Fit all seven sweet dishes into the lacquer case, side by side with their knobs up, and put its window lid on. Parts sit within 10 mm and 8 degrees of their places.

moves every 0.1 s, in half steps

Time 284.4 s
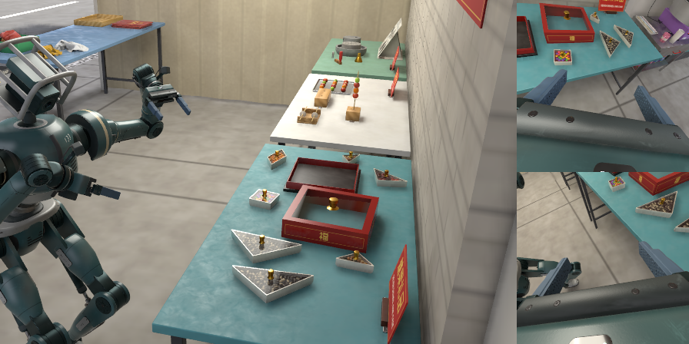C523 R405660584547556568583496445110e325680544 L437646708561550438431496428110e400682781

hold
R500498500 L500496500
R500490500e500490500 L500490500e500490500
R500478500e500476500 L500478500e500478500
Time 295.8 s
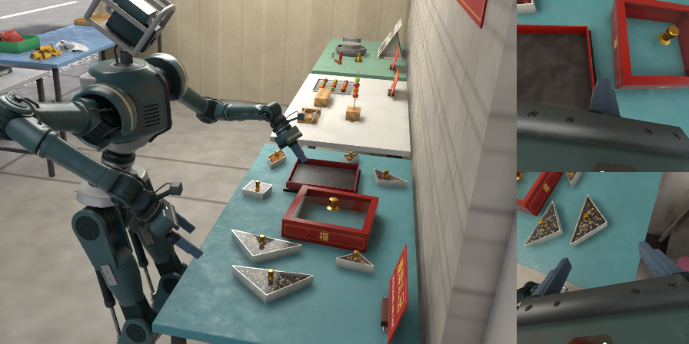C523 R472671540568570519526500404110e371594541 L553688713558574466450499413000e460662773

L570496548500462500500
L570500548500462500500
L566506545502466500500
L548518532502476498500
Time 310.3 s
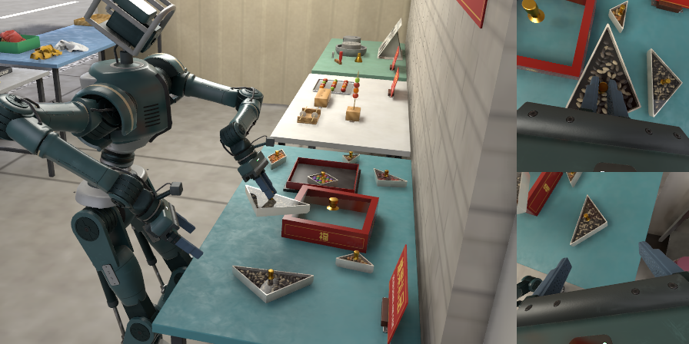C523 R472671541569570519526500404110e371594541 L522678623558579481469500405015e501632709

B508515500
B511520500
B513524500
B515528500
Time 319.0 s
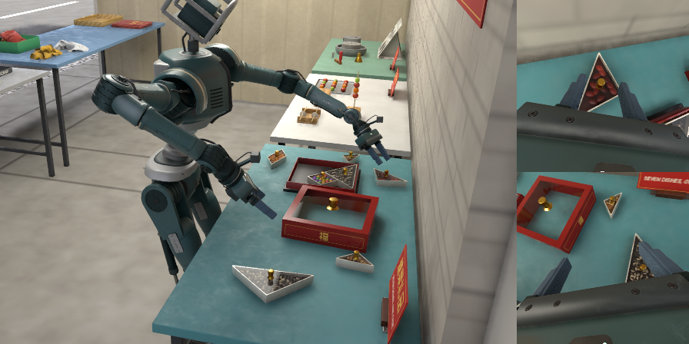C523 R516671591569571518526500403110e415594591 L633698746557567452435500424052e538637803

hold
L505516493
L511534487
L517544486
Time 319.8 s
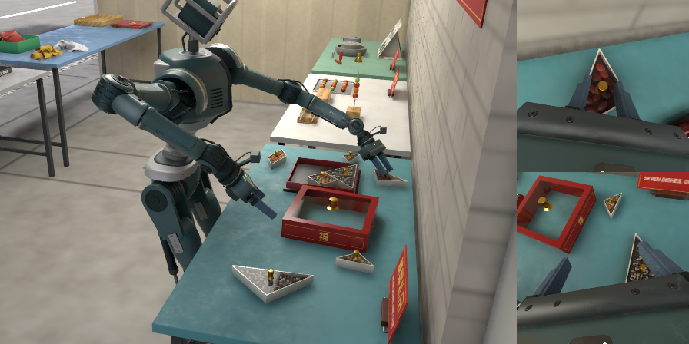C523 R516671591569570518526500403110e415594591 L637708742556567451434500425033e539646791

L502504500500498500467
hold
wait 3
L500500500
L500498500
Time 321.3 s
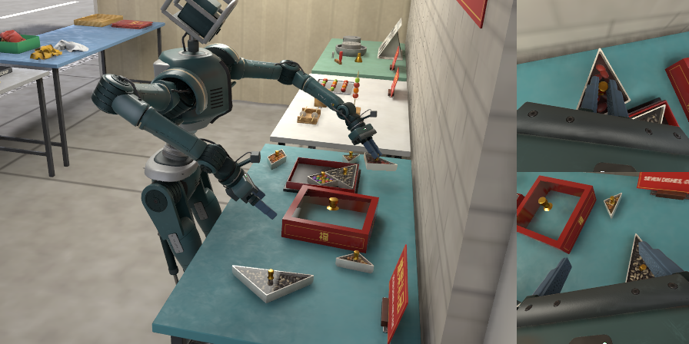C523 R516671591569570518526500403110e415594591 L625691740556567451433501425015e536628810

L384488475498508502500
L383492473498508502500e466494549
L384492475498508500500e463506545
L384492475498508500500e464514539
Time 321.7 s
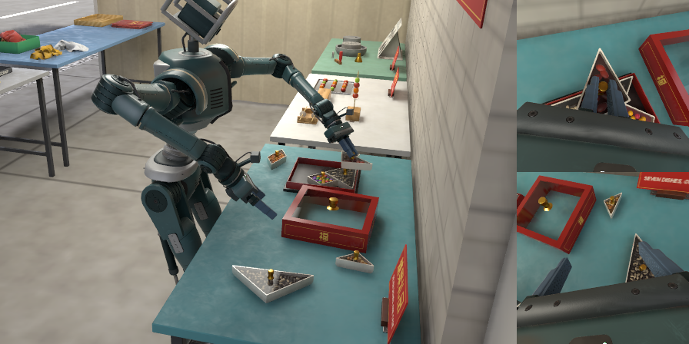C523 R516671591569570518526500403110e415594591 L598688734553567447429500429015e529626821

L386492477500508500500e467512534
L386492477500508500500
L386492477500508502500
L388494478498506502500
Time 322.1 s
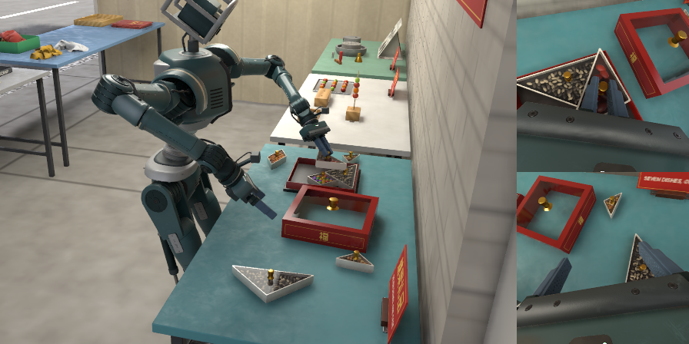C523 R516671591569570518526500403110e415594591 L574686729550567445426500433015e522629828

L390500478498506500500e482516512
L399508480500506500500
L427520486500506500500
L459528491
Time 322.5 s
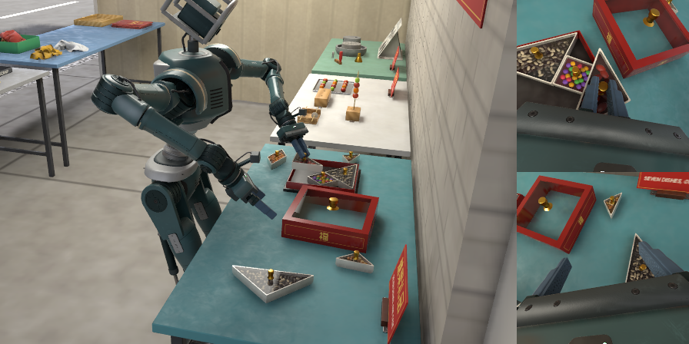C523 R516671591569570518526500403110e415594591 L554688725548566443423500436015e519633829

L483522496
hold
hold
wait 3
L502500502
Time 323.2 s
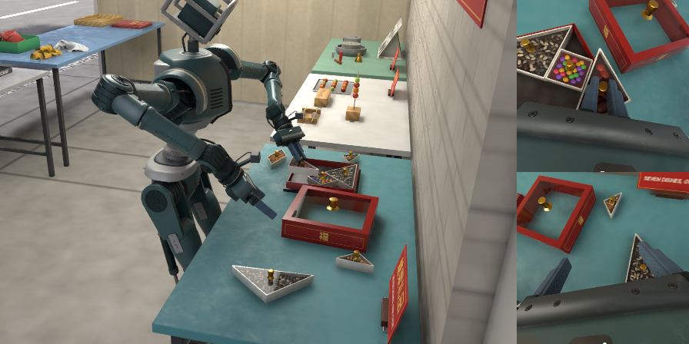C523 R516671591568571518526500403110e415594591 L552691725548566442423500436015e519635829

hold
hold
hold
L504510499500498500500
L508522498502498498500e493528497
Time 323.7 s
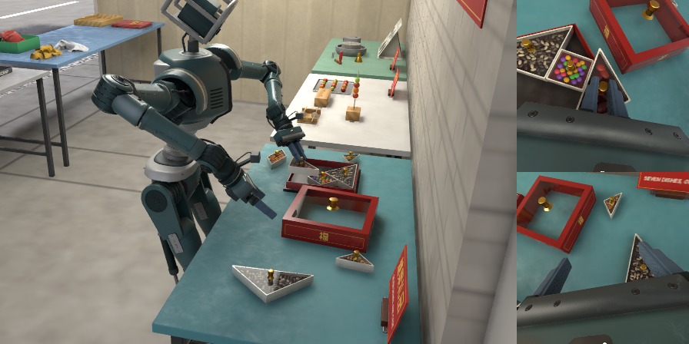C523 R516671591569570518526500403110e415594591 L553692725548566442423500436015e519636829

L506530499e481548496
L502532500e469556501
L500528500e467552501
L500526500e469548499
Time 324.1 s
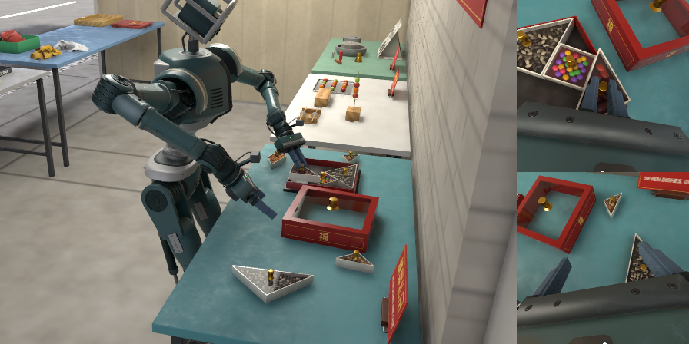C523 R516671591569570518526500403110e415594591 L553699725549566443423501436015e513646828

L500526500e469546499
L500528500e469544497
L500524502e472534496
L500516500e481524496
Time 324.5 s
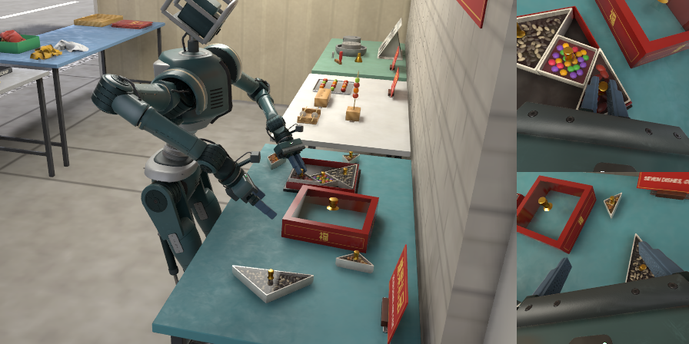C523 R516671591569570518526500403110e415594591 L553704725548567443423501436015e507655828

L500512500e487516497
L500508500500498500521
hold
L500502500500500500500
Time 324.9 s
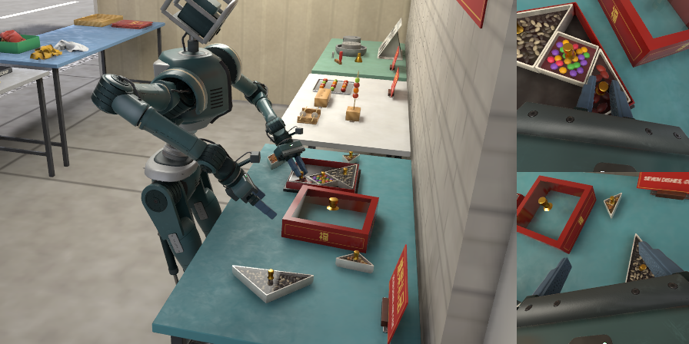C523 R516671591569570518526500403110e415594591 L553706725549566443424501435028e505657827

hold
hold
hold
L500484500
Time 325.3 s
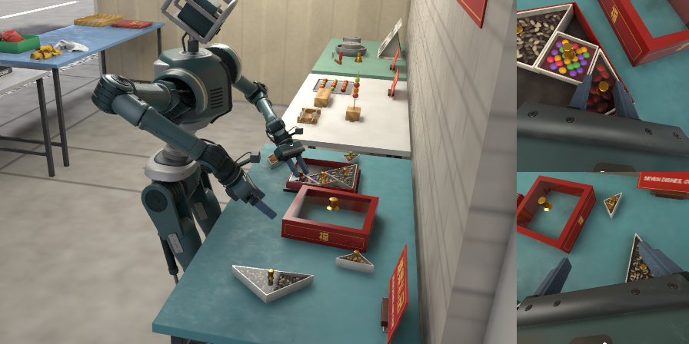C523 R516671591569570518526500403110e415594591 L553706725549566443424501435036e505657827

L504466501
L523446503500494500500
L545438506502484502500
L561450509502474502500
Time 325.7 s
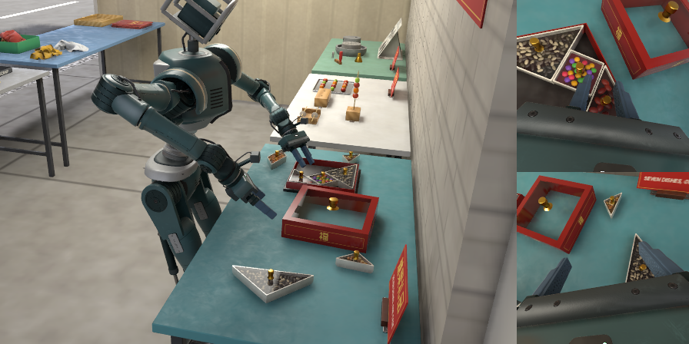C523 R516671591569570518526500403110e415594591 L558696726551567446427501431036e509654827

L570474509503466503516
L574490510501462504500
L574496510503462503500
L573500512502462502500e529520455
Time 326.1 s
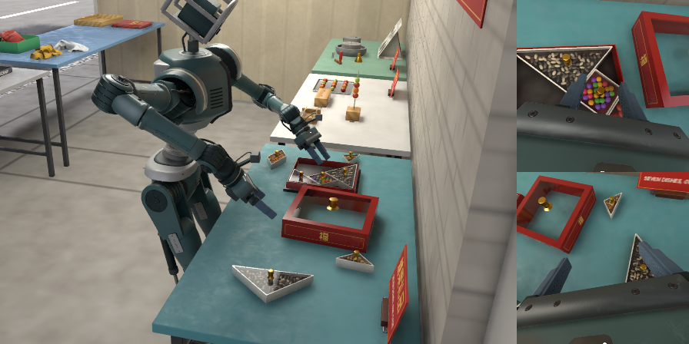C523 R516671591569570518526500403110e415594591 L575692728563569464450500413052e514659820

L573502512502462502500e529518455
L573504514501462504500e528516453
L571504517501462504500
L567502526501462504500
